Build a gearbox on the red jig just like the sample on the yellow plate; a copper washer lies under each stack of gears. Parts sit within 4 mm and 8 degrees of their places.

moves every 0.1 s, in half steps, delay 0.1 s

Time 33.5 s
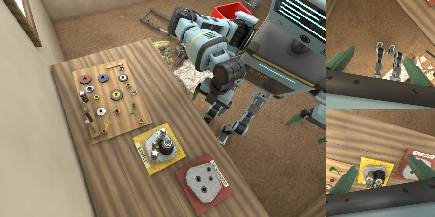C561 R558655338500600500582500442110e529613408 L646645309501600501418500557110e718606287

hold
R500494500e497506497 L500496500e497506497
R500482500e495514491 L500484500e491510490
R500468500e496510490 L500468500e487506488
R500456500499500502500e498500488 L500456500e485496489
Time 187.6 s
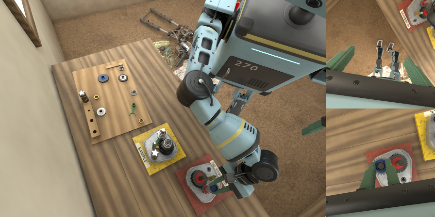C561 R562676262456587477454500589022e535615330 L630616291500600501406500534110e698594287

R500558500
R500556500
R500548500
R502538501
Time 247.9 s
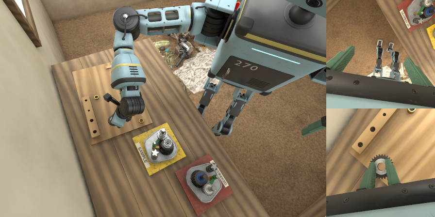C561 R459690334452587513524499597022e476612397 L629616291501600501406500534110e699593287

R554480405498474499500e519488428
R563478409500474500500
R571478417500474500500
R579480424500474500500
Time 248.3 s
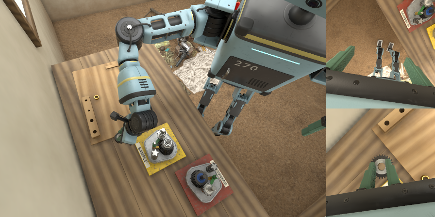C561 R470686312450587503505500600022e481611380 L629616291501600501406500534110e699593287

R582482432500476500500
R589480435498476499500e532492442
R593482443500478500500e533488445
R596482451500478500500e535492445
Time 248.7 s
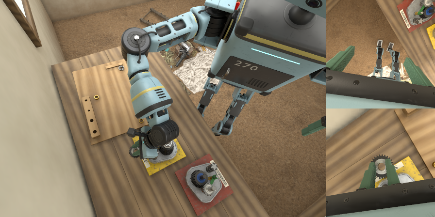C561 R488681296451587493486500599022e487610367 L629616291501600501406500534110e699593287

R600484457500478500500e538496449
R602480457498478499500e543492448
R604484462500480500500
R602488466500482500500
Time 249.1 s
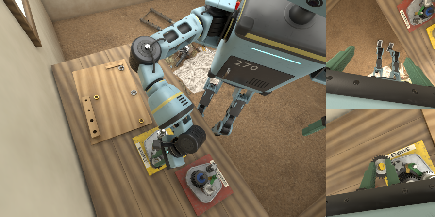C561 R513677284453587484468500595022e499608352 L629615291501600501406500534110e699593287

R604486467500484500500
R605488470500484500500
R606490474500488500500e563496450
R604496478500492500500e566498454
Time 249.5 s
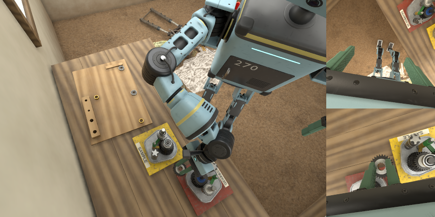C561 R536675277455587478456500590022e511608341 L629616291501600501406500534110e699593287

R590502481e563506461
R573506485498498499500e555510471
R547512491
R525514497
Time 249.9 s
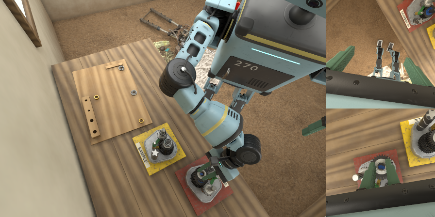C561 R555675273455586477454500589022e523610334 L630615291500600501406500534110e699593287

R509510499
hold
hold
hold
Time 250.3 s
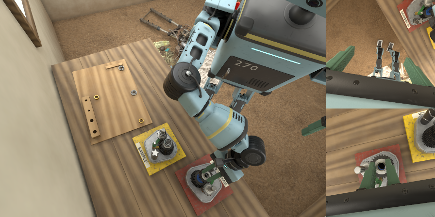C561 R557677273456586476454501589022e524611334 L629616291500600501406500534110e699593287

R501502498
R500508496
R502514496
R501516498
R500514500
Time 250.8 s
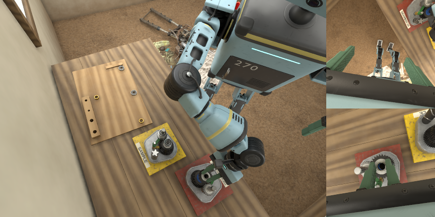C561 R557679272456586476454500589022e525612334 L629616291500600501406500534110e699593287

R500508500
hold
R500500500
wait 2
R500510500
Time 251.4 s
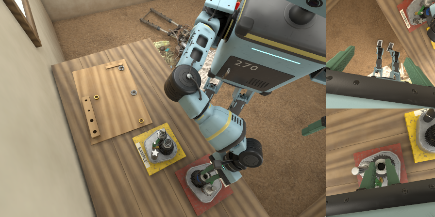C561 R557681272456586476454500589022e525613334 L629616291500600501406500534110e699593287

R500522500
R500534500
R502538501
R502532501
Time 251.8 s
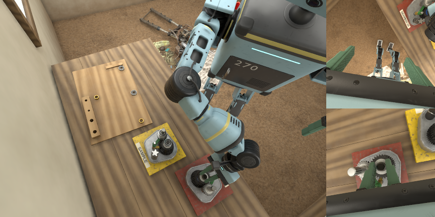C561 R557687273456586477454500589022e526617334 L629616291500600501406500534110e699593287

R500520500
hold
hold
hold
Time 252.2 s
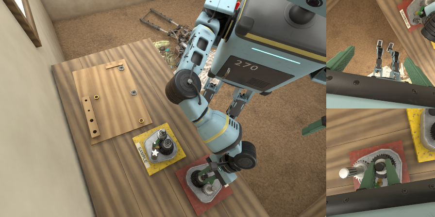C561 R557690273455586476454500589022e527618334 L630616291500600501406500534110e699593287

hold
R500502500
R500498500
R501492498
R501488498
R500490500500500500500
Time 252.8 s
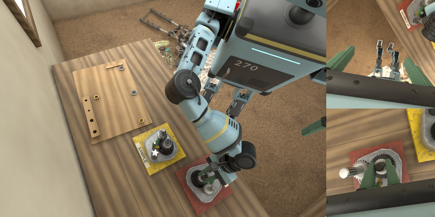C561 R557690273456587477454500589022e526618334 L629616291500600501406500534110e699593287

hold
hold
R500500500500498500500
R500502500500496500500
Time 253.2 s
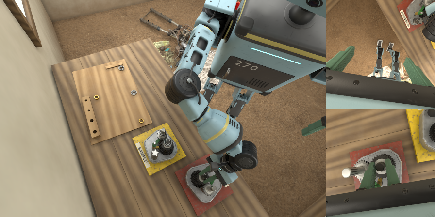C561 R557688273456587477454500589022e526617334 L630616291500600501406500534110e699593287

R500504500500494500500
R500508500500492500500
R500510500
R500510500
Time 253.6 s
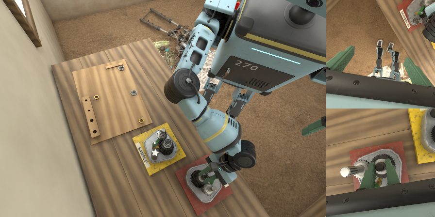C561 R557690273457587475449500586022e525618334 L629616291500600501406500534110e699593287

hold
hold
hold
R500502500
R500498500
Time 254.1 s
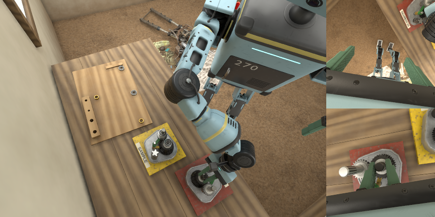C561 R557690272457586474449500586022e525618334 L630616291500600501406500534110e699593287

R500492500
R502488501
R502490501
hold
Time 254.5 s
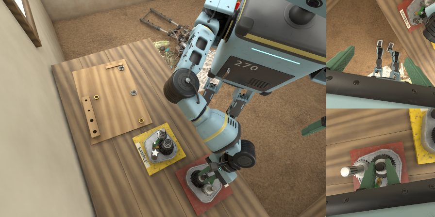C561 R557689272457587475449500586022e525617334 L629616291500600501406500534110e699593287

hold
R500500500500498500500
R500502500500494500500
R500506500500492500500
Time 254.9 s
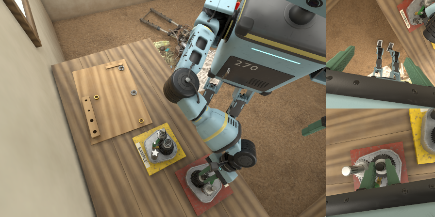C561 R557688273457587474448500585022e525617334 L630616291500600501406500534110e699593287

R500508500500494500500
R500510500500496500500
R500510500
hold
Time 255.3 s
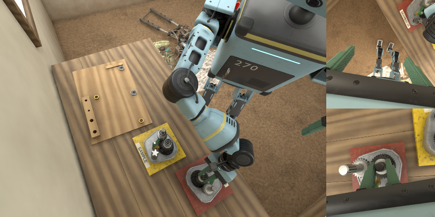C561 R557690272458587472445500583022e524618335 L630615291500600501406500534110e699593287

hold
hold
R500502500
R500496500
R500492500
